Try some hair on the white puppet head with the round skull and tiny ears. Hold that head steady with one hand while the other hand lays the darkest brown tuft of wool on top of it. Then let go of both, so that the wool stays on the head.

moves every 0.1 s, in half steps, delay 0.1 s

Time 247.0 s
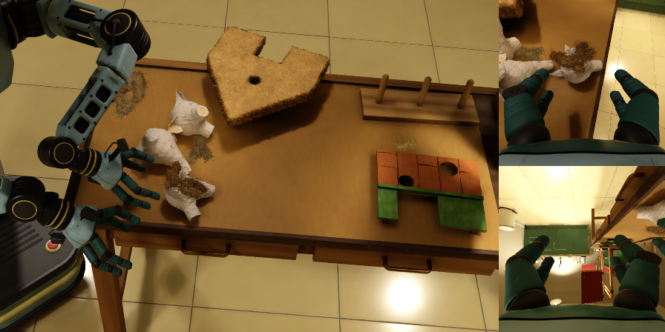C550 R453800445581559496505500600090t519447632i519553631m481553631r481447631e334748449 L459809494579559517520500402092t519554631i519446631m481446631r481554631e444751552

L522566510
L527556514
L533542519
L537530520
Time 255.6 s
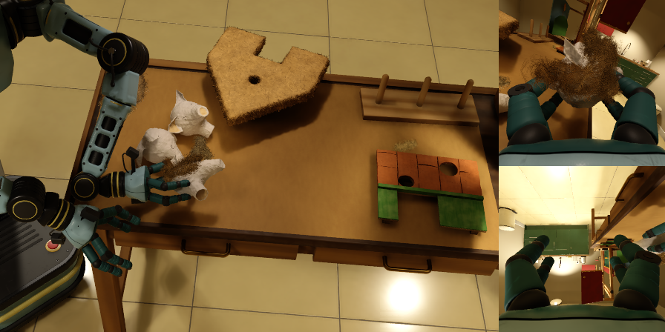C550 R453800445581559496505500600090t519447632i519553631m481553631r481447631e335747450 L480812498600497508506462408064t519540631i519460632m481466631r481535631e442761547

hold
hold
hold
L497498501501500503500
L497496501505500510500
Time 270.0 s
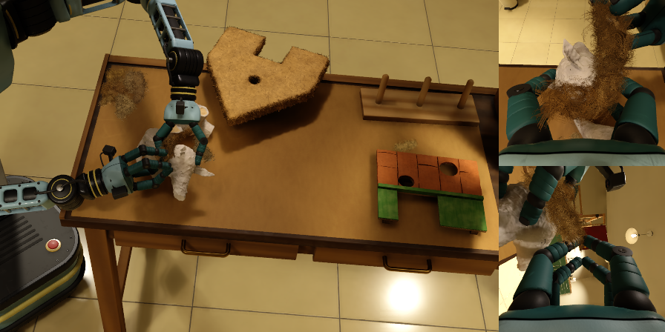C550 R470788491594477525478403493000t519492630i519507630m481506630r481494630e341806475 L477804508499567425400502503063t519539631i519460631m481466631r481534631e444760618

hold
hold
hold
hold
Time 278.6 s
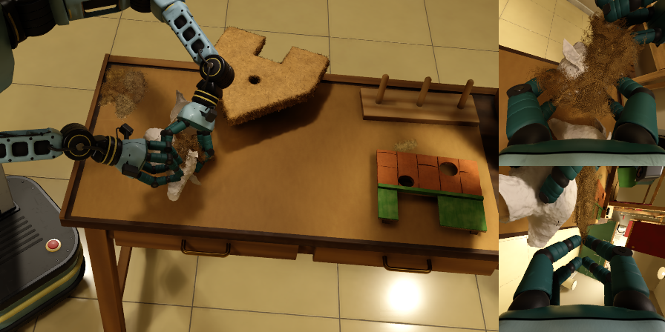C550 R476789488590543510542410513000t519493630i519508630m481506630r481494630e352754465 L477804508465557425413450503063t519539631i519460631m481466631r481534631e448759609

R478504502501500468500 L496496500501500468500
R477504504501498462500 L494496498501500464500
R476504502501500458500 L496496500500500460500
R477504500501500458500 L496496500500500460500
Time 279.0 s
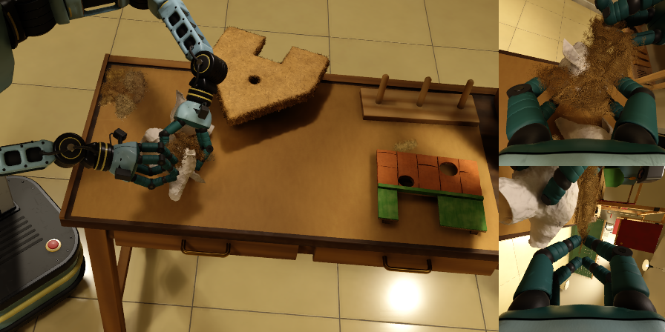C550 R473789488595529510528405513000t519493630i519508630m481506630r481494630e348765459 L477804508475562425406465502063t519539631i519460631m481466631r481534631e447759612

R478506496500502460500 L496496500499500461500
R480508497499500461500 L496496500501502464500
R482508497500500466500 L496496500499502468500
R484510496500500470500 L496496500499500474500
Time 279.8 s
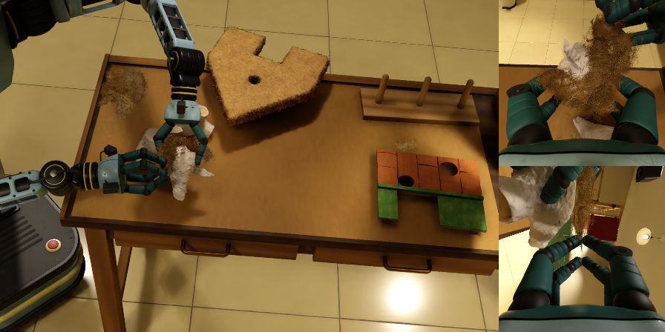C550 R468791488599493510492401513000t519493630i519508630m481506630r481494630e339801467 L477804508498566425400501503063t519539631i519460631m481466631r481534631e444760618

L496498499
hold
hold
hold
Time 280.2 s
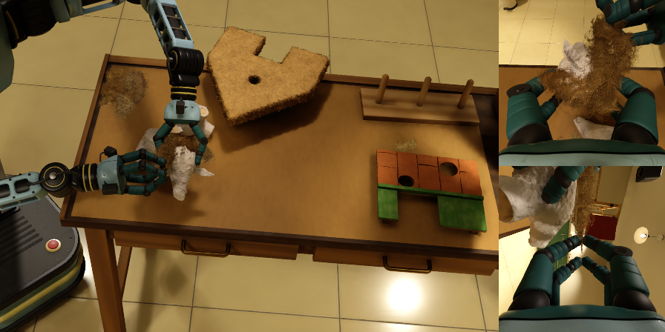C550 R468791488599491510490401513000t519493630i519508630m481506630r481494630e338803468 L477804508499567425400501503063t519539631i519460631m481466631r481534631e444760618

hold
hold
R500496500
hold
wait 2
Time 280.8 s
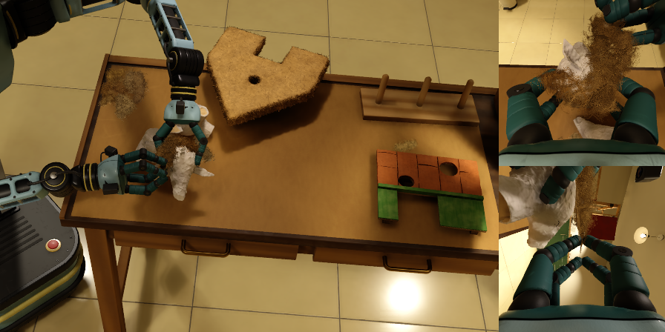C550 R468791488599491510490401513000t519493630i519508630m481506630r481494630e339803468 L477804508499567425400501503063t519539631i519460631m481466631r481534631e444760618

hold
R499494502502500507500 L497498501500500506500
R504492501501500515500 L497500501501500515500
R509490504501498526500e524404447 L499500502501500526500
R513490500500498534500e533372446 L500500500500500534500
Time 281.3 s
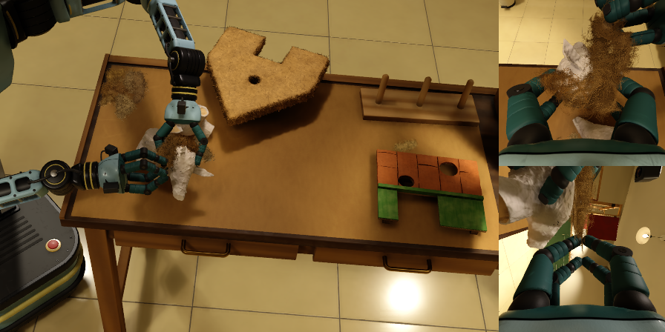C550 R469790488599494510493401513000t519493630i519508630m481506630r481494630e339800466 L477804508496567425400498503063t519539631i519460631m481466631r481534631e444760618

R515490499500500540500e538348456 L498500499499500538500
R516490497499500542500 L498500499500500540500
R515492499498500544500 L497498501500500540500e514494469
R515490499499500542500 L499498502500500540500
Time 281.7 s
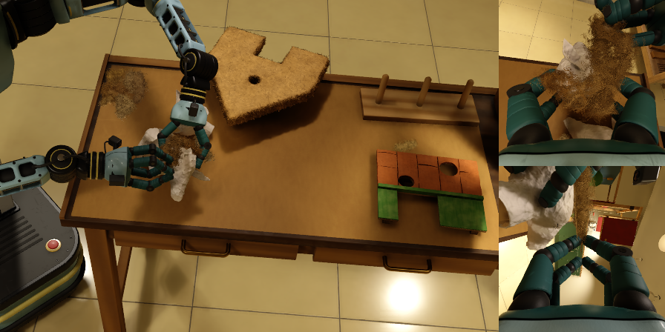C550 R472790489598515510514402512000t519493630i519508630m481506630r481494630e345778458 L477804508482564425403477503063t519539631i519460631m481466631r481534631e446760614

R511490498498500540500 L497498501499500536500
R510490497500502534500e532368563 L497500501499500532500
R505490498500502528500e524404560 L498500499499500525500
R502490501500502522500e518442549 L498500499499500519500
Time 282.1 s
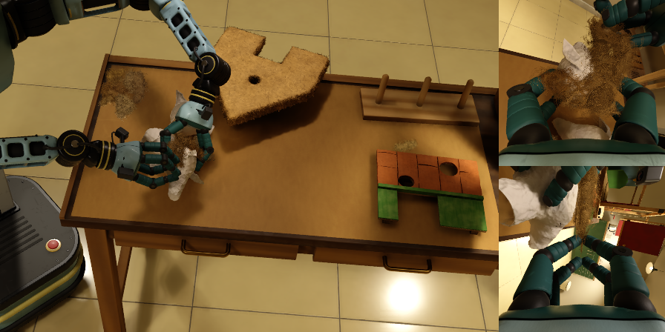C550 R475789488592537511536408513000t519493630i519508630m481506630r481494630e351753464 L477804508468558425411455503063t519539631i519460631m481466631r481534631e448759610

R496492505500500517500e510472529 L498498499500498513500
R493496508e506494513 L496498500501498509500
Re503502503
R492498505
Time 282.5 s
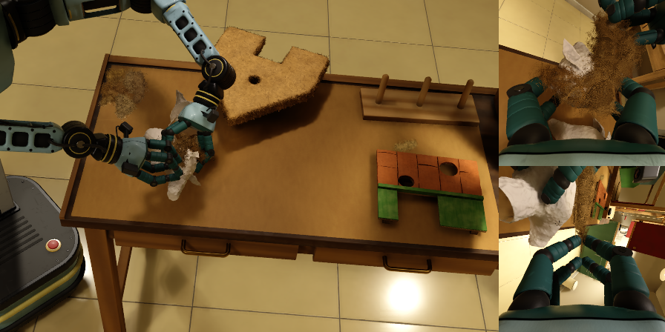C550 R476788488588547510545412513000t519493630i519508630m481506630r481494630e353745470 L477804508463555425416447503063t519539631i519460631m481466631r481534631e448759608

R492498504501502498500 L497498501500500496500
R489500502500500494500e497496497 L497498501499500491500
R487504501500500487500e491508484 L497498501499500485500
R482506502501500481500e487528465 L496496499501500481500
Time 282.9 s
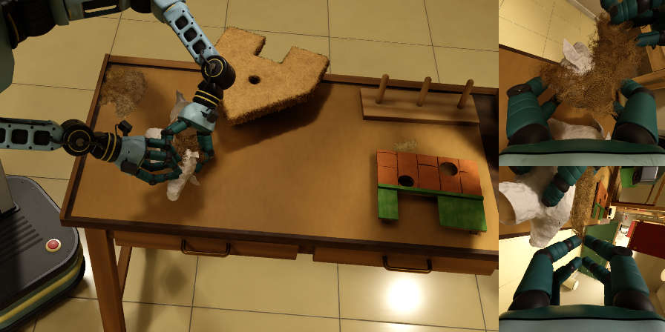C550 R475788489588546510545412513000t519493630i519508630m481506630r481494630e353743471 L477804508463555425415447503063t519539631i519460631m481466631r481534631e448759608

R481508506501498479500e483552453 L496496499500500478500
R483502504500498477500e481578448 L496496499500500477500
R487498501500500478500e482578457 L497496501501502481500
R490496498501502481500e485564471 L497496501499500485500
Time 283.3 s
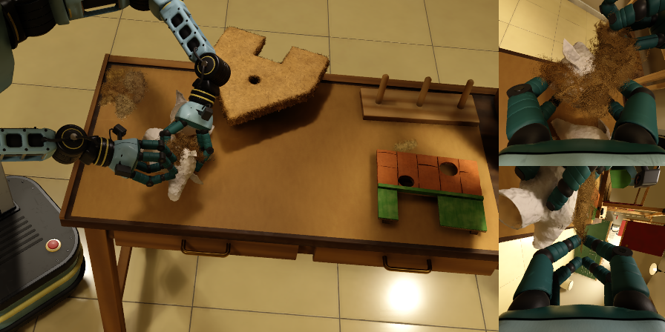C550 R473789489593537510535407513000t519493630i519508630m481506630r481494630e350750463 L477804508470559425409458503063t519539631i519460631m481466631r481534631e447759610

R493498497e491540484 L497496501499500491500e500498500
R496500500500500494500 L497498501
R496498499
hold
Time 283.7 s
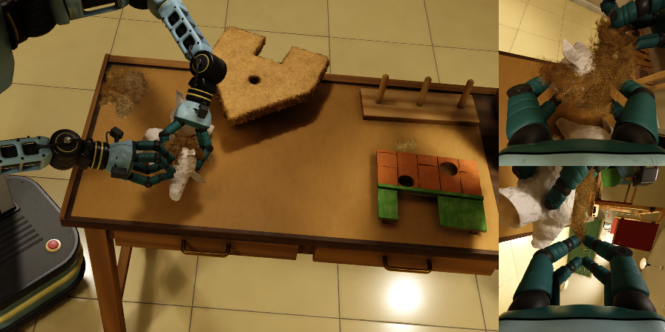C550 R472788489595529510528405512000t519493630i519508630m481506630r481494630e348758459 L477804508474561425407464503063t519539631i519460631m481466631r481534631e447759612

hold
hold
hold
hold
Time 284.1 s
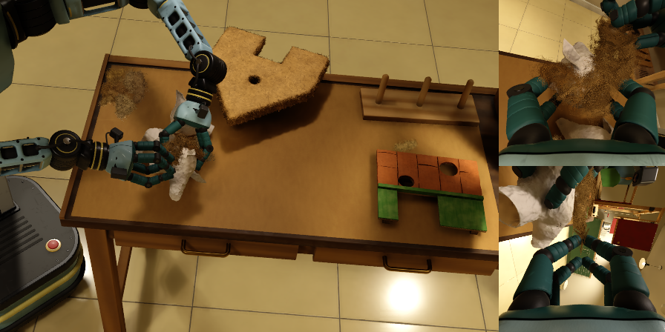C550 R472789489595529510527405513000t519493630i519508630m481506630r481494630e348759459 L477804508474561425407464503063t519539631i519460631m481466631r481534631e447759612

hold
hold
hold
hold
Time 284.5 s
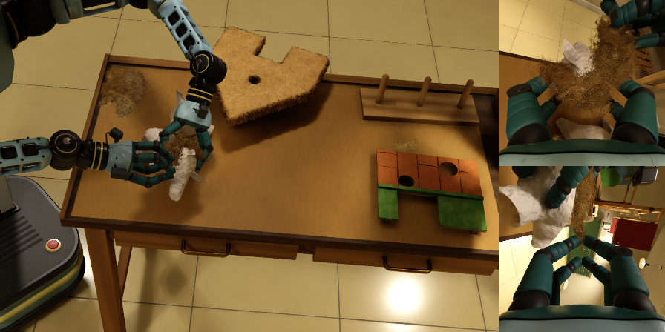C550 R472789489595529510527405513000t519493630i519508630m481506630r481494630e348759459 L477804508474561425407464503063t519539631i519460631m481466631r481534631e447759612

hold
hold
hold
hold
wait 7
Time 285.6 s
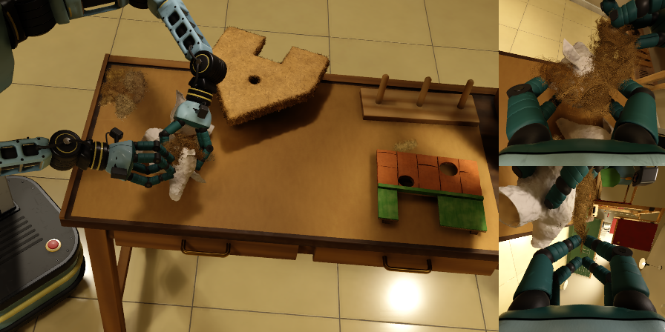C550 R472789489595529510527405513000t519493630i519508630m481506630r481494630e348759459 L477804508474561425407464503063t519539631i519460631m481466631r481534631e447759612

hold
hold
hold
hold
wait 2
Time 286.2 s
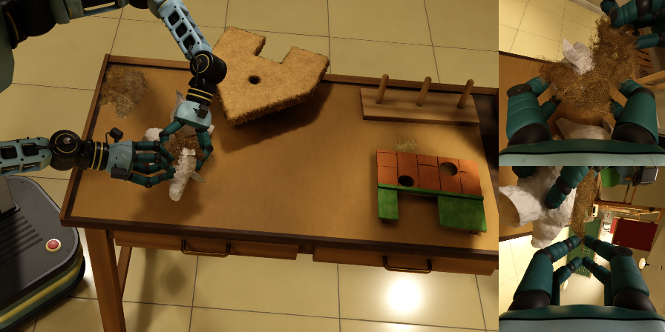C550 R472789489595529510527405513000t519493630i519508630m481506630r481494630e348759459 L477804508474561425407464503063t519539631i519460631m481466631r481534631e447759612

hold
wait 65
R497498501501502503500 L496498500501502503500
R497498501502504507500 L494498500502504507500
R497496503500506511500 L494498500500508513500
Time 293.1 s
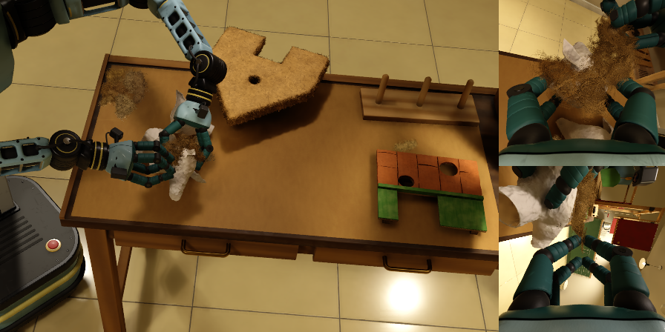C550 R472789489595529510527405513000t519493630i519508630m481506630r481494630e348759459 L477804508474561425407464503063t519539631i519460631m481466631r481534631e447759612

R497496501501508515500 L494500500501508515500
R497498501500510517500 L493500502500510517500
R497498501502510518500 L491500501502510518500
R497498501500510517500 L491498501500510517500
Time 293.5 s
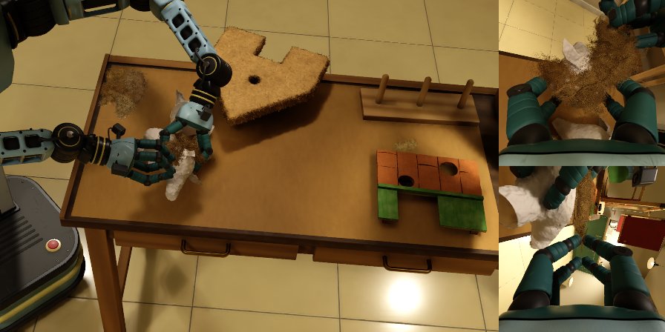C550 R472789489593536506536407511000t519493630i519508630m481506630r481494630e349752462 L476804508465559427410456507063t519539631i519460631m481466631r481534631e448759609

R497498501502510518500 L492498499501510515500
R497498501500510517500 L494498500501508513500
R497498501501508515500e513470535 L494498500502508511500
R497498501500506511500 L494498500502506511500
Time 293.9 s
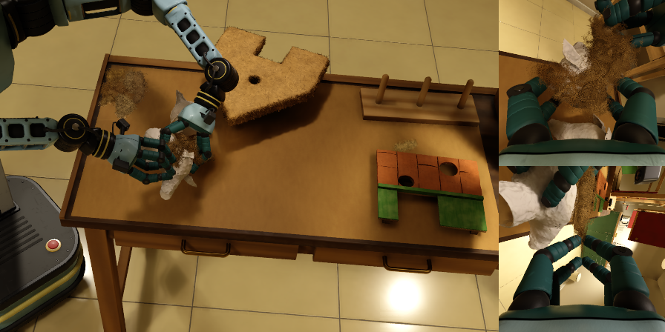C550 R472789489589546501545411508000t519493630i519508630m481506630r481494630e351745468 L475804508456555429416448512063t519539631i519460631m481466631r481534631e450759604

R496498500502504507500 L494498500
R496500500
hold
hold
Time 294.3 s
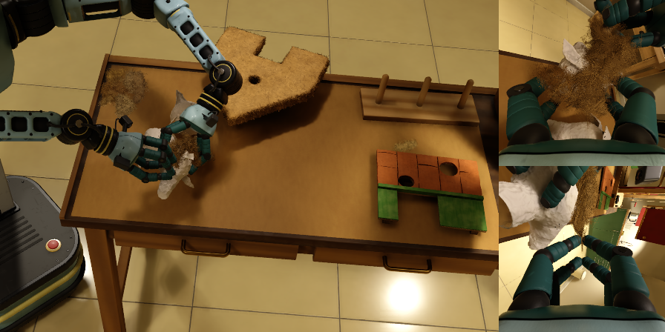C550 R472789489586550499550414505000t519493630i519508630m481506630r481494630e352742471 L474804508451553431419443514063t519539631i519460631m481466631r481534631e450759602

L497498501500500500500
hold
hold
hold
hold
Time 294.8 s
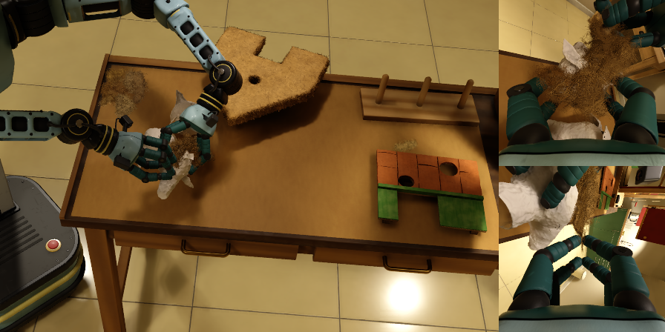C550 R472789489586550498550414505000t519493630i519508630m481506630r481494630e352742471 L474804508451553431419443514063t519539631i519460631m481466631r481534631e450759602

R494500498
hold
hold
R496498500
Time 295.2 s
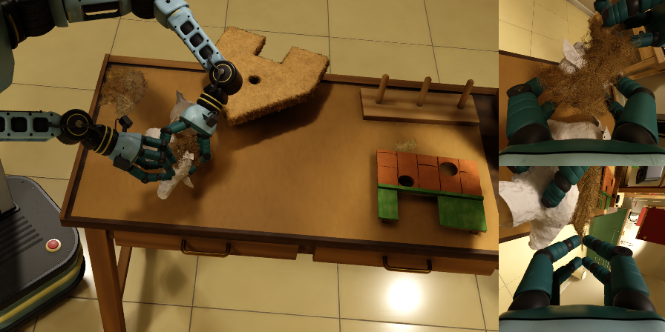C550 R472789489586550498550414505000t519493630i519508630m481506630r481494630e352742470 L474804508451553431419443514063t519539631i519460631m481466631r481534631e450759602

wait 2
R496498499
R497498497
R496498494
R496500494
R496500494
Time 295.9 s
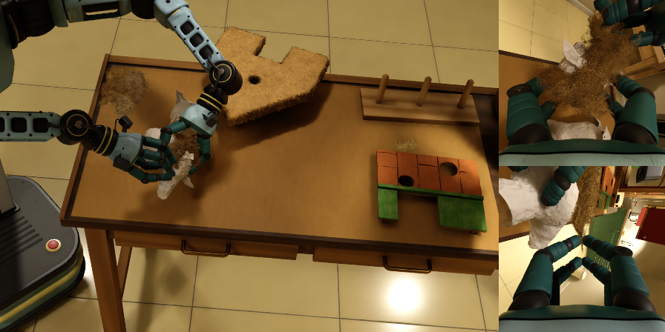C550 R472789488586550498550414506000t519493630i519508630m481506630r481494630e352742470 L474804508451553431419443514063t519539631i519460631m481466631r481534631e450759602

R496500494
hold
hold
hold
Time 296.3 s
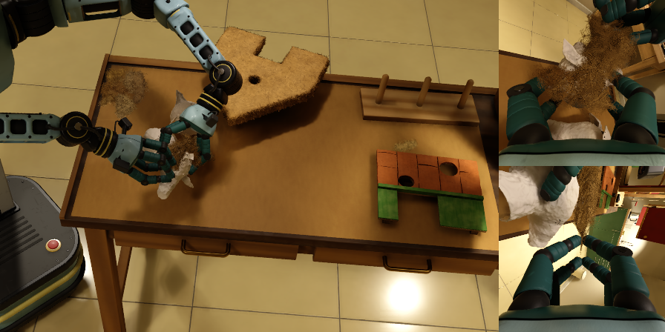C550 R472789487586550498550414505000t519493630i519508630m481506630r481494630e352742470 L474804508451553431419443514063t519539631i519460631m481466631r481534631e450759602

R496498500
hold
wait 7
R496498500499500497500
R497498501500498496500 L498498499500498496500
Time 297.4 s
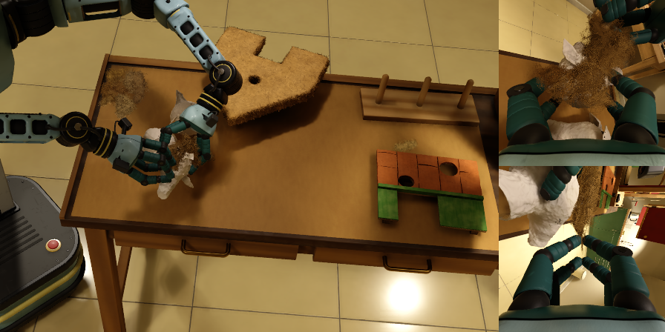C550 R472789487586550498550414505000t519493630i519508630m481506630r481494630e352742470 L474804508451553431419443514063t519539631i519460631m481466631r481534631e450759602

R498500499498496493500 L500498500499496491500
R500500500498494489500 L500496500499494487500
R500500500497492484500 L502496501497490484500
R500500500499490480500 L502496501498490482500
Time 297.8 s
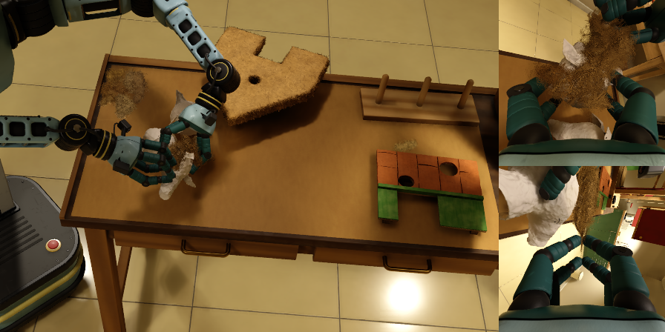C550 R472789487589546500546412508000t519493630i519508630m481506630r481494630e352743469 L475804508455555430416447512063t519539631i519460631m481466631r481534631e450759604

R500500500500488478500 L502498501499488480500
R500502500500486477500 L502496501498488478500
R501502498500488477500 L504496501498488476500
R498502499498488476500 L504496501498490476500
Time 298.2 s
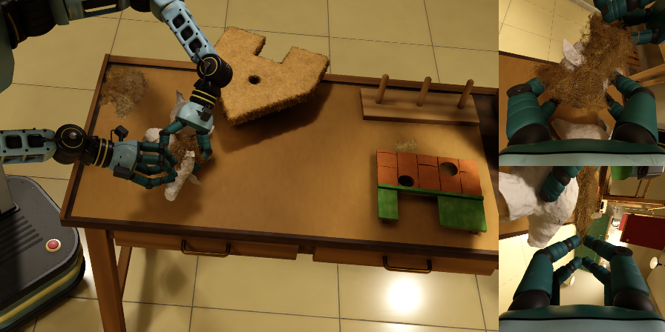C550 R473789487593535506534407511000t519493630i519508630m481506630r481494630e350751463 L476804508467559426409458506063t519539631i519460631m481466631r481534631e448759609

R496502500500492477500 L500496500500494478500
R490502498500496477500 L497498501501496481500
R488502498501500479500 L496496500501500481500
R488502498500500483500 L497496501500500483500
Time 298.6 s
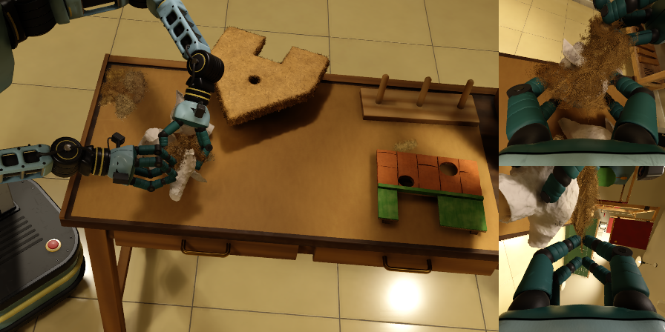C550 R473790487597523510522403512000t519493630i519508630m481506630r481494630e348764459 L477804508478563425405470503063t519539631i519460631m481466631r481534631e446759613

R492502499499500487500 L497496501500500487500
R494500500500500489500 L497498501499500491500
hold
hold
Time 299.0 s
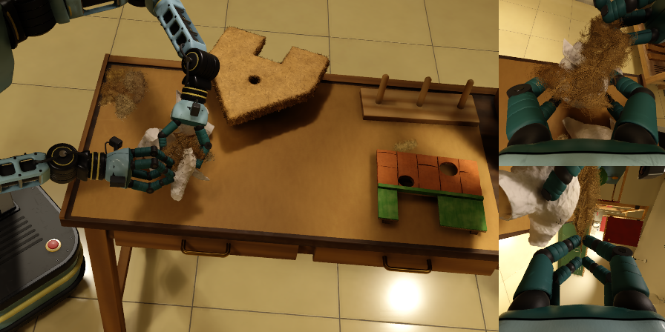C550 R472790487598516510514402512000t519493630i519508630m481506630r481494630e345773457 L477804508483564425403477503063t519539631i519460631m481466631r481534631e446759614

hold
hold
hold
hold
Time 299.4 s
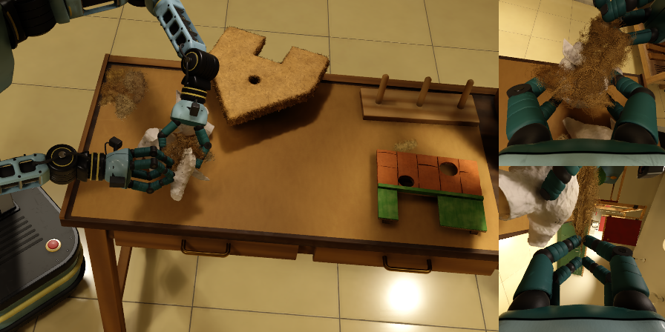C550 R472790487598515510514402512000t519493630i519508630m481506630r481494630e345775457 L477804508483564425403478503063t519539631i519460631m481466631r481534631e445759614

hold
hold
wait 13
Rt500500499i500498498m500500499r500501499
Rt500491501i500507500m500509501r500491501
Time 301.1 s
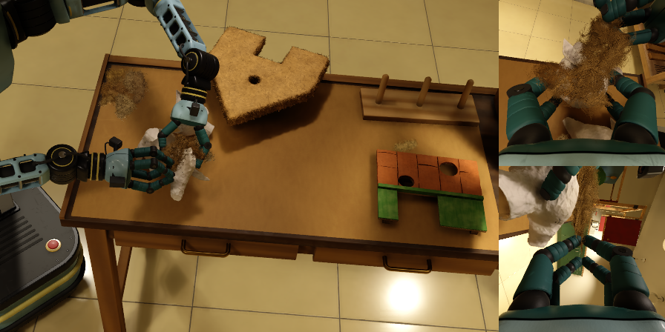C550 R472790487598515510514402512000t519493630i519508630m481506630r481494630e345775457 L477804508483564425403477503063t519539631i519460631m481466631r481534631e445759614

Rt500485501i500515501m500516502r500483502
Rt500485501i500515501m500516501r500484501
hold
hold
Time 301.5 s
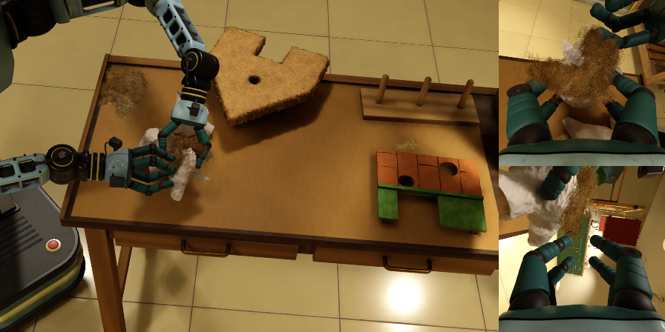C550 R472790487598515510514402512027t519478631i519521631m481521631r481479631e345775457 L477804508483564425403477503063t519539631i519460631m481466631r481534631e445759614

hold
Rr500499500
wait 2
R496498500498500499500 L498498499498500499500
R497496503494500498500 L498498499496498499500
R496494505491498496500 L497500501491498496500
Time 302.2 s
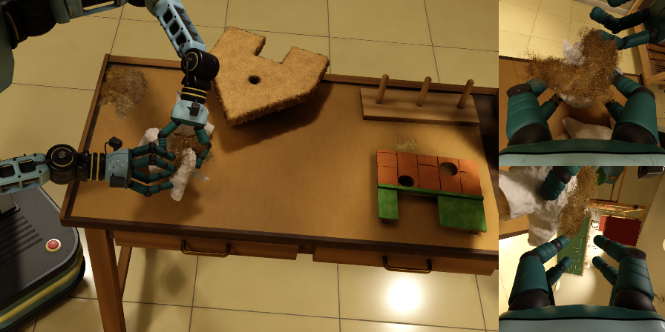C550 R472790487598515510514402512032t519476631i519524631m481524631r481477631e345775457 L477804508483564425403478503063t519539631i519460631m481466631r481534631e446759614

R497490507487498495500 L496500500487498495500
R495490507485498494500 L495500502484498496500
R495490507484498496500 L496500500484498496500
R496492505488498498500 L497500501486498497500
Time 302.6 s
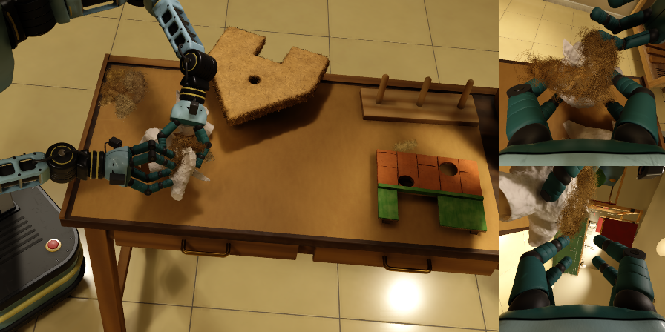C550 R472789488599513510511402519032t519476631i519524631m481524631r481477631e345775457 L477804508485559421402480503063t519539631i519460631m481466631r481534631e444761617

R496492505490498498500e504490501 L497500501491500496500
Re504492501 L496498500494500498500
hold
hold
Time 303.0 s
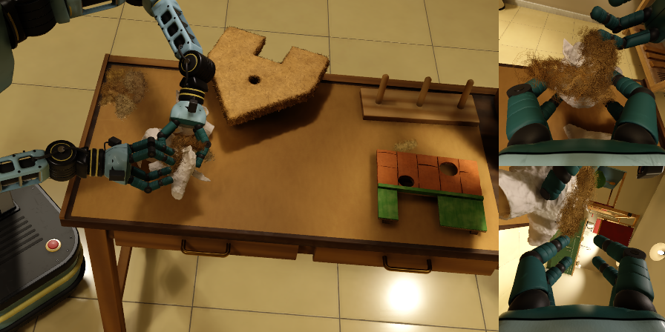C550 R471788489599513510510404526032t519476631i519524631m481524631r481477631e345774457 L477804508487554417402481504063t519539631i519460631m481466631r481534631e444762618

hold
hold
R493498497t500505500i500495500m500495500r500504500
R489500494
R485502490t500505500r500504500
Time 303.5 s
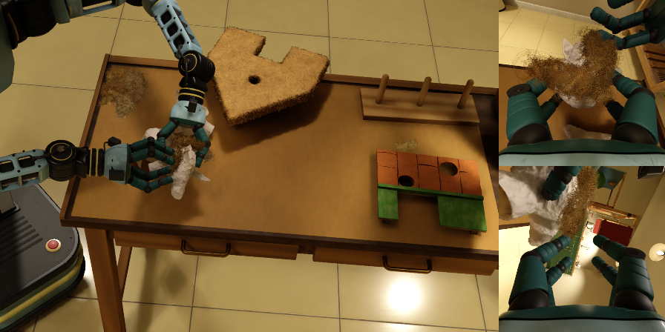C550 R471788489599513510510404526028t519478631i519522631m481522631r481478631e345773457 L477804508487554417402482504063t519539631i519460631m481466631r481534631e443762618

R481506489t500505500i500495500m500496500r500504500
R478508490t500505500i500495500m500496500r500504500
R479510492t500505500i500495500m500496500r500504500
R482512496t500505500i500495500m500496500r500504500
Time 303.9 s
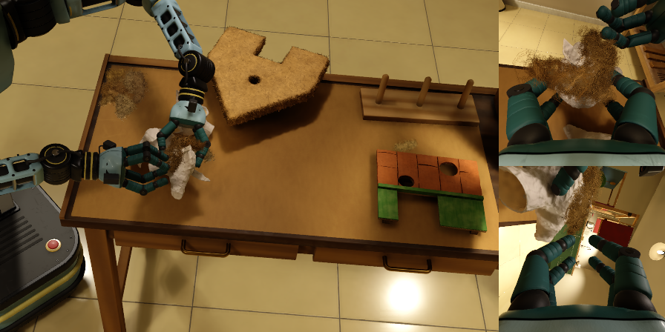C550 R468789487599513510510404526016t519484631i519516631m481517631r481483631e343774455 L477804508487554417402482504063t519539631i519460631m481466631r481534631e443762618

R487512501t500505500i500495500m500496500r500504500
R492512504t500505500i500495500m500496500r500504500
R495510507t500505500i500495500m500496500r500504500
R500506506t500505500i500495500m500496500r500504500
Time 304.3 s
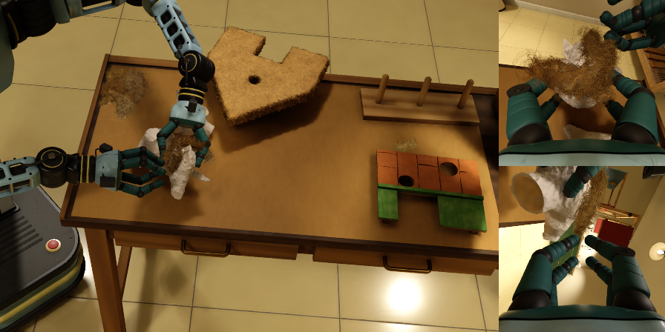C550 R467791487599513510510404526004t519490631i519511631m481513631r481487631e341777454 L477804508487554417402482504063t519539631i519460631m481466631r481534631e443762618

R502504507t500505500i500495500m500496500r500504500
Ri500495500m500498500r500502500
Rt500507496i500490495m500490496r500509496
Rt500510495i500485493m500486494r500514494
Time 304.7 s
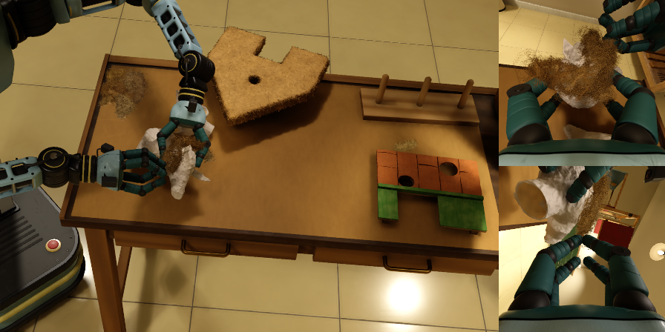C550 R467792488599513510510404526000t519494632i519507632m481509631r481491631e341778455 L477804508487554417402482504063t519539631i519460631m481466631r481534631e443762618

Rt500504498i500494497m500496499r500504499
Rt500504499i500495498
Rt500503499i500496498r500501500
R499498504m500498499r500502499
R500498506
R501496509
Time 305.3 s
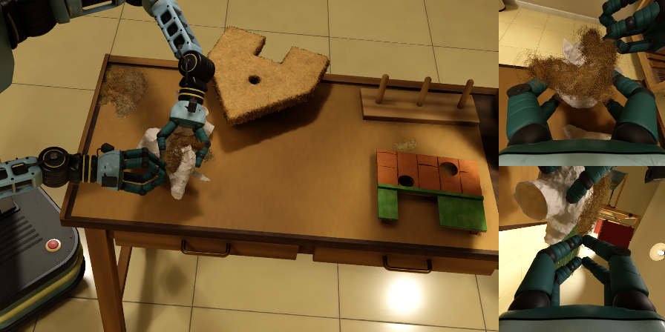C550 R467792488599513510510404526000t519495631i519507631m481507630r481493630e342778455 L477804508487554417402482504063t519539631i519460631m481466631r481534631e443762618

R501496509
Rt500503498
hold
Rt500507496i500489494m500491496r500509496
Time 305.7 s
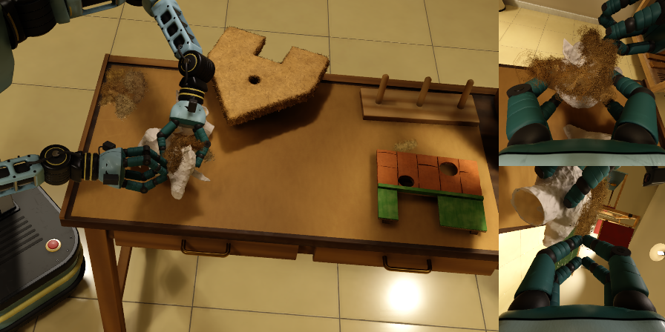C550 R468792489599513510510404526000t519495630i519507631m481506630r481494630e342778456 L477804508487554417402482504063t519539631i519460631m481466631r481534631e443762618

Rt500516491i500475485m500478487r500522487
Rt500525484i500464473m500467476r500533476
R497498501t500525484i500464472m500467475r500533475
R499498504
R500498506
R500498506
R500498506
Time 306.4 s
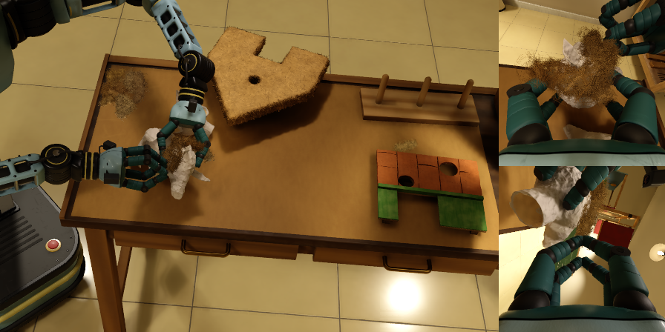C550 R468792490599513510510404526000t519496630i519506630m481505629r481495629e343778456 L477804508487554417402482504063t519539631i519460631m481466631r481534631e443762618

hold
hold
R497498501
Re504494501
hold
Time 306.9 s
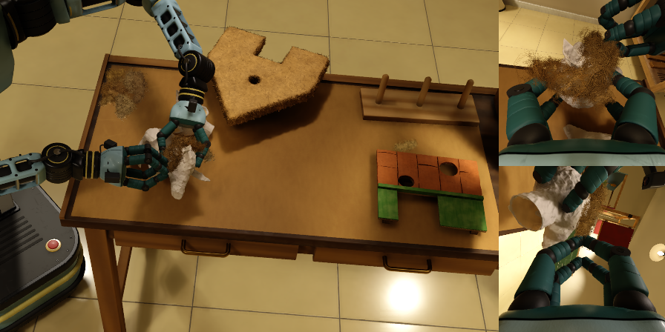C550 R469792491599513510510404526000t519496630i519506630m481505629r481495629e343778456 L477804508487554417402482504063t519539631i519460631m481466631r481534631e443762618

hold
hold
R499496502
R500494504
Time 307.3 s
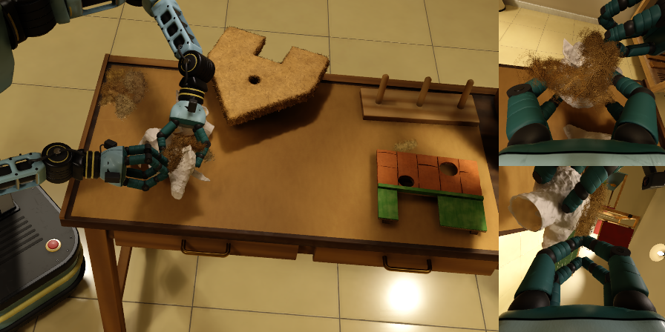C550 R469792491599513510510404526000t519496630i519506630m481505629r481495629e343777456 L477804508487554417402482504063t519539631i519460631m481466631r481534631e443762618

R502492507
R500492506
R499494504
hold
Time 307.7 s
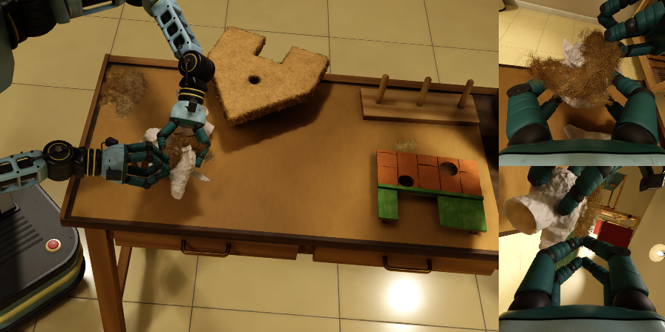C550 R469791492599513510510404526000t519496630i519506630m481505629r481495629e344776457 L477804508487554417402482504063t519539631i519460631m481466631r481534631e443762618

hold
R499498502
R500498504
R500498506
R500498506
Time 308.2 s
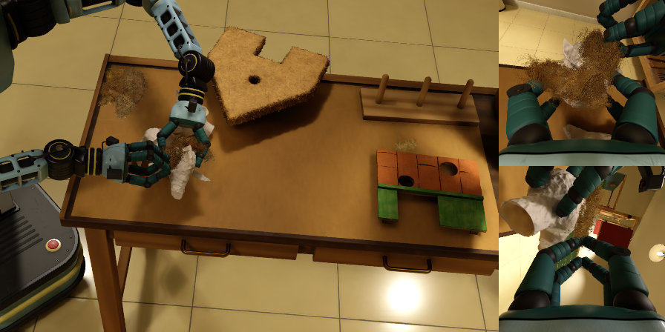C550 R470791492599513510510404526000t519496630i519506630m481505629r481495629e345776457 L477804508487554417402482504063t519539631i519460631m481466631r481534631e443762618

hold
hold
R497498501
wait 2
R496498499501500496500 L497498501501500498500
